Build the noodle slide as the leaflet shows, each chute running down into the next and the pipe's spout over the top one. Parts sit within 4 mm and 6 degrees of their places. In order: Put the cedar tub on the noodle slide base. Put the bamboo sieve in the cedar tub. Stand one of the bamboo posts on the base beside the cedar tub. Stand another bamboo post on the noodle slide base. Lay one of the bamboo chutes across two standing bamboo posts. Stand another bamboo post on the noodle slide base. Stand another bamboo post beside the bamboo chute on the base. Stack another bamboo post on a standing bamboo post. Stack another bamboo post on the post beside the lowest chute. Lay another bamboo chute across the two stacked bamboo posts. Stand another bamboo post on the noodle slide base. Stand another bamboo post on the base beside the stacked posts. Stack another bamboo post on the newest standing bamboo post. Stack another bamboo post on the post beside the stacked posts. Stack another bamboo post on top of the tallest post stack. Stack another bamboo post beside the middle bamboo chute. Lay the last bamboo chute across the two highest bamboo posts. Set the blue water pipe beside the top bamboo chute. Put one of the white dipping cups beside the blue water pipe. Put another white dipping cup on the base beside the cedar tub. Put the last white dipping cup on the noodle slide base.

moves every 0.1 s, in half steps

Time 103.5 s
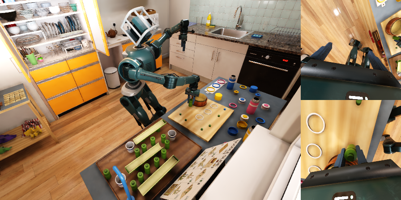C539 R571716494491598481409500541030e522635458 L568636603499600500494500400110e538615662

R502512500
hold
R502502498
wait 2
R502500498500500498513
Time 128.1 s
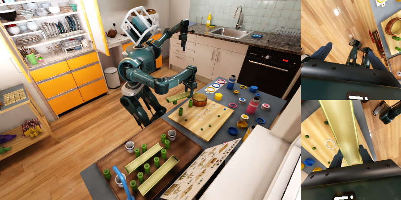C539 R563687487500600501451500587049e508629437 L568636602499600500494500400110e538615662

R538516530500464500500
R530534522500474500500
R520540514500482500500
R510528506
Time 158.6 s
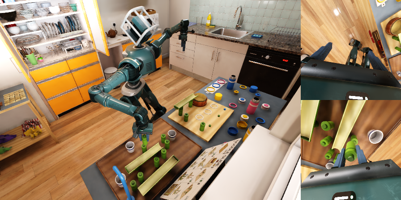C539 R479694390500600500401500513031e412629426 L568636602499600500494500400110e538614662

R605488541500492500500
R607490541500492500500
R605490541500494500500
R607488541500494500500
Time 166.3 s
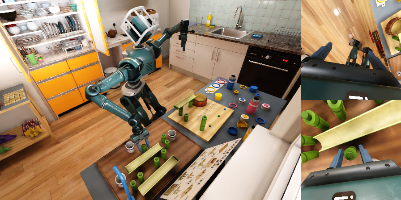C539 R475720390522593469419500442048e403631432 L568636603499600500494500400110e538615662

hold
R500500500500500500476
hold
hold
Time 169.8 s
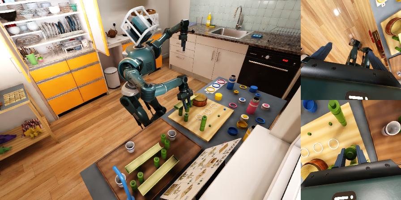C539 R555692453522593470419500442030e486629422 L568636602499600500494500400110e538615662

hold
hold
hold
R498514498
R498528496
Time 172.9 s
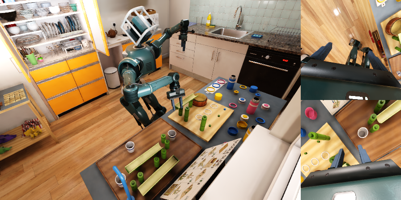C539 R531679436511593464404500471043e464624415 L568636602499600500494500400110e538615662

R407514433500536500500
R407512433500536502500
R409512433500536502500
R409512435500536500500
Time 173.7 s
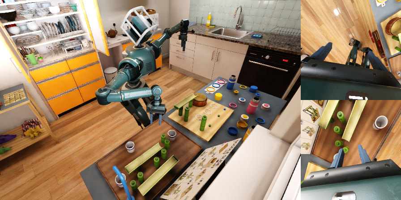C539 R492683408492593463403500522043e424629420 L568636602499600500494500400110e538615662

R409512437500534500500e430510535
R411512437500536500500e438512535
R415510439500534500500e450512531
R431510451500528500500
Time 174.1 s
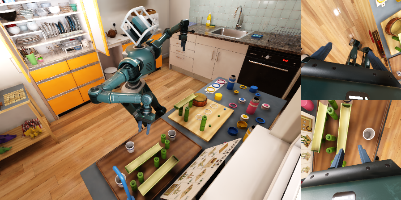C539 R474686395483593467411500546043e410631427 L568635602499600500494500400110e538615662

R448510465500520500500
R472506482
R490502494500504500500
R500500500
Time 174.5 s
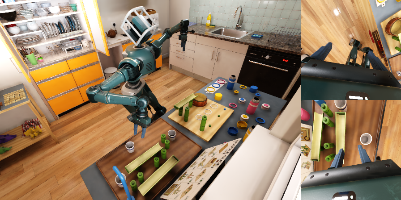C539 R469687391481593468414500551043e407632429 L568636602499600500494500400110e538615662

hold
B500500501
B499499508
B498497523
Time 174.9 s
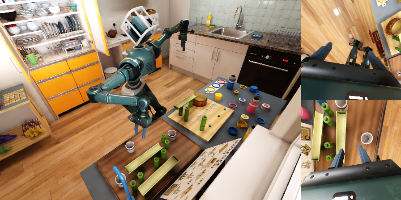C539 R471687391481593468414500551043e408632429 L567636604499600500496500400110e537615663

B497495540
B497494554
B496493563
B496492570
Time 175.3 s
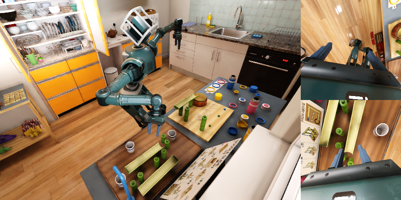C539 R494687393487593465407500536043e423632420 L555636618499600500512500401110e518615670

B495491572
B496492569
B496493562
B497494551
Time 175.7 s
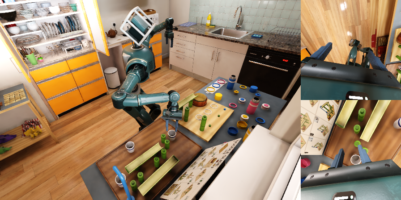C539 R521687399494593463401500517043e447632412 L537636632499600499531500405110e490615676

B497495536
B498497520
hold
hold
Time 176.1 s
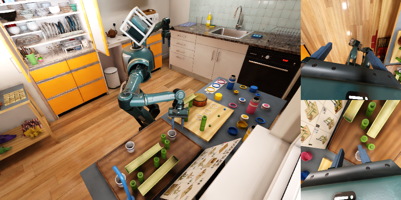C539 R528687402496593463401500512043e456632411 L532636635500600500536500407110e479615677

hold
hold
hold
R488504482502506500500
R476508462502514500523
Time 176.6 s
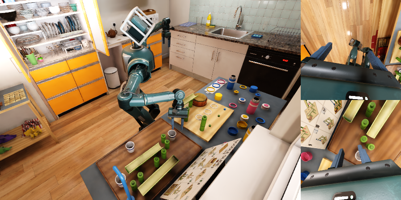C539 R528687401496593463401500512043e455632411 L532636635499600500536500407110e480615677

R463518440504524500500
R453526427504528498500
R447530417504532498500e474504508
R445530415504532498500e482506506
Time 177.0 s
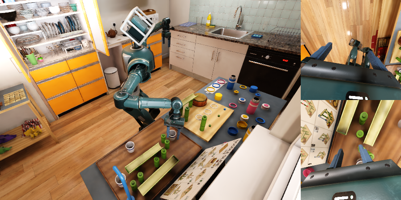C539 R518692386489594468405500532053e449632412 L532636635499600500536500407110e480615677

R447530413504534498500e484508506
R447532413504534498500e496508502
R447532415504532496500
R447530415504532496500
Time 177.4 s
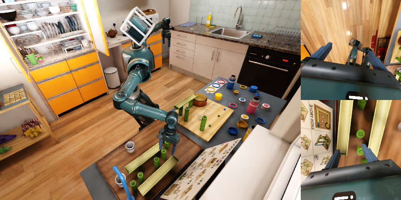C539 R507698368484595474416500554066e448633413 L532636635499600500536500407110e480615677

R447530415504532496500
R449532415504532498500
R455536421504530498500
R461538432502526496500
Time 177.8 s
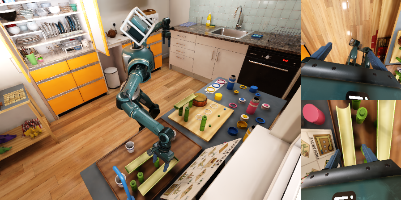C539 R496705350480596482431499572066e454633411 L532636635499600500536500407110e480615677

R473542454500518498500
R484542474500510498500e534510494
R496526490
hold
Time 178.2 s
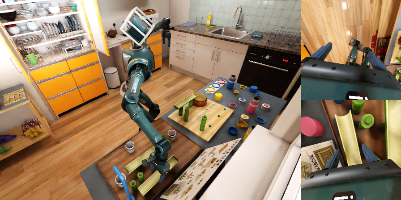C539 R491712343480597484438500578066e461634410 L532636635499600500536500407110e480615677

R500500500
hold
hold
R502516500
R502530500500496500500
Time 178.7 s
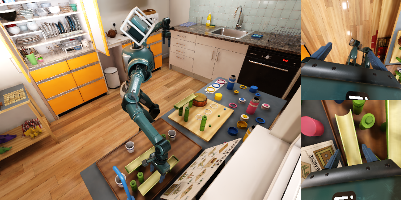C539 R491714343480597484437500578066e462634410 L532636635499600500536500407110e480615677

R502532500
R500526500
R502516500e520490496
R500510500
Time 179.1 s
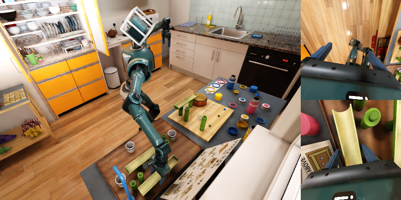C539 R492719343481597484436500577066e466633409 L532636635499600500536500407110e480615677

R500506500
hold
hold
R500500500500500502476
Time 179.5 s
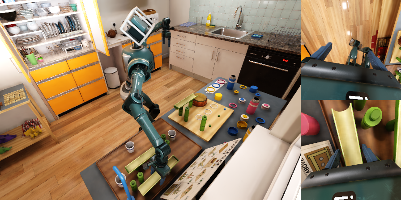C539 R492720343481597484436500577066e467633409 L532636635499600500536500407110e480615677

hold
R500500500500500500500
hold
hold
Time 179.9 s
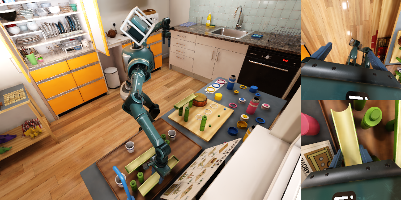C539 R491720343480597483436500577049e467633409 L532636635499600500536500407110e480615677

hold
hold
R500500500500500500504
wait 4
R500476502
R502450502
R502424504500502500500
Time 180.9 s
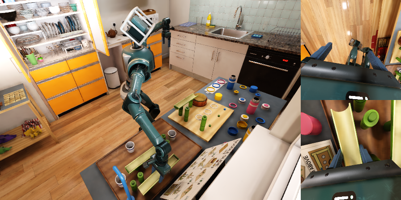C539 R492715343480597484436500577049e463633409 L532636635499600500536500407110e480615677

R506414512500506500500
R520422532500514500500
R535440552500522500500e478500504
R549456573500530502500
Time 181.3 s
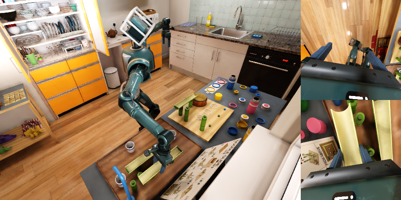C539 R496700349479597485444500583049e456631411 L532636635499600500536500407110e480615677

R559466587502536500500
R561470593502538500500
R563470593502540500500
R563470593502540502500
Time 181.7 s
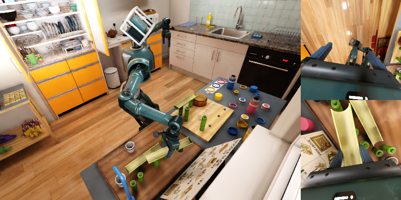C539 R508693368476597491468501595049e457630410 L532636635499600500536500407110e480615677

R563470593502540500500e530502494
R563470593502538500500e530506496
R563468591500538498500
R565468591498538496500
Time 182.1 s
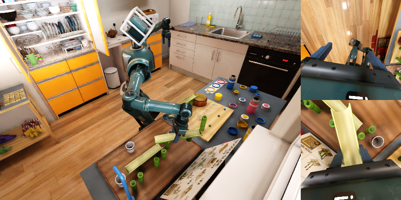C539 R522687387475597498495501600049e463631409 L532636635499600500536500407110e480615677

R565470589498540492500
R565470589500538492500
R563470591502538494500
R563468591502540496500
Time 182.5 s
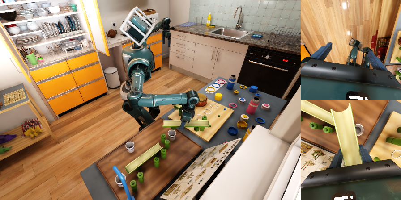C539 R535680406480598503523501597049e471630409 L532636635499600500536500407110e480615677

R563468591504540498500
R565468591504538500500
R563470591504538502500
R561470591504538506500
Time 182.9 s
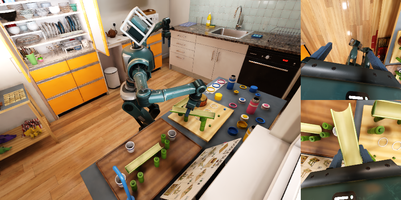C539 R548674425482598511549499587049e484628410 L532636635499600500536500407110e480615677

R559472587506538508500e570482517
R555488577504534506500e564482519
R545508563502528504500
R531530542500520502500
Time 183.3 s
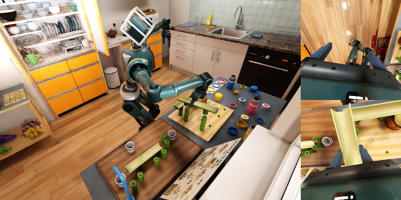C539 R560672442481597518569500573049e497625413 L532636635499600500536500407110e480615677

R518540526500512500500
R508530510
R502510504
hold
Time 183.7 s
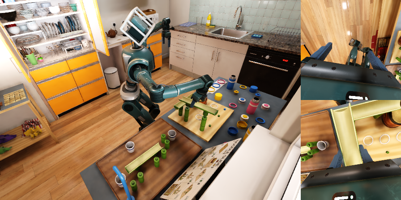C539 R562677445482597519572500569049e499626414 L532636635499600500536500407110e480615677

hold
hold
hold
R500512502498500500500
R500526504494500500500
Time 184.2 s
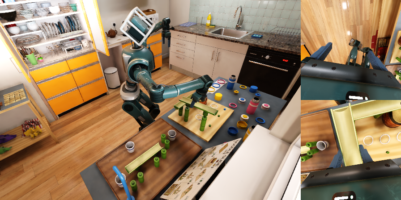C539 R562679445482597518572501569049e499626414 L532636635499600500536500407110e480615677

R500528504
R500520502
R500516500
R500516500
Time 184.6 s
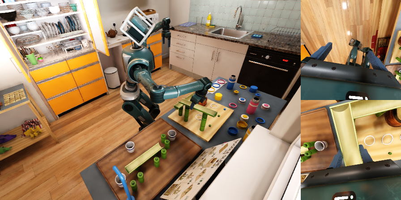C539 R562683446482597516572502569049e500627414 L532636635499600500536500407110e480615677

R500514500
R500510500
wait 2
R500502498
hold
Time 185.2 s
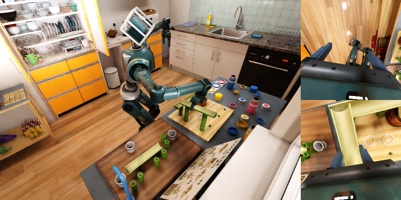C539 R562685446482597516572502569049e500627414 L532636635499600500536500407110e480615677

R498502500500500500512
hold
R500502500
hold
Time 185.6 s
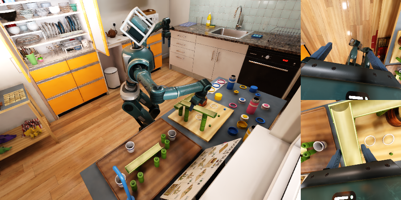C539 R562685446482597516572502569061e500628414 L532636635499600500536500407110e480615677

R500488500
R500466500
R498440498
R496422496500502500500
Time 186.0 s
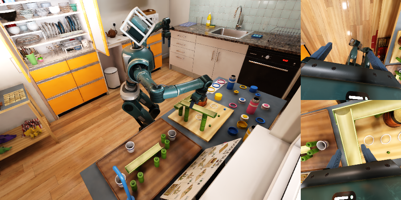C539 R562677446482597516572502569061e500626414 L532636635499600500536500407110e480615677

R484420488500508498500
R470432474502518498500
R456460459504526500500
R447490451504532502500
